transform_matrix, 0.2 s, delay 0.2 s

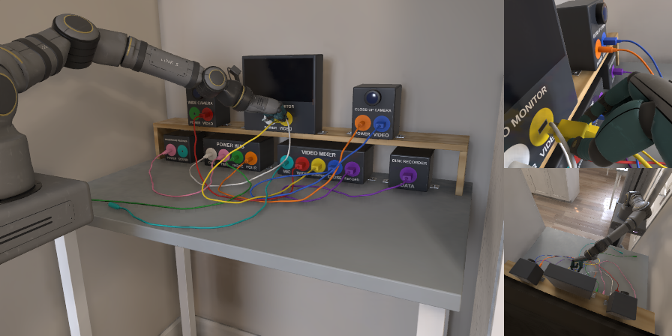R 710 -214 173, 79 2 -61, 0 -100 -3, 7, tips 12 25 104, 13 52 106, 5 37 53. Base. Camera -312 -693 363, 84 46 -28, 48 -88 -3
matrix: 0.611 0.001 0.792 0.710 -0.021 -1.000 0.017 -0.214 0.791 -0.027 -0.611 0.173; gripper: 0.007; thumb: 0.012 0.025 0.104; index: 0.013 0.052 0.106; middle: 0.005 0.037 0.053
base: 0.000 0.000 0.000

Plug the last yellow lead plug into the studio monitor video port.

matrix: 0.610 0.002 0.792 0.714 -0.017 -1.000 0.015 -0.213 0.792 -0.023 -0.610 0.170; gripper: 0.000; thumb: 0.014 0.039 0.100; index: 0.016 0.037 0.101
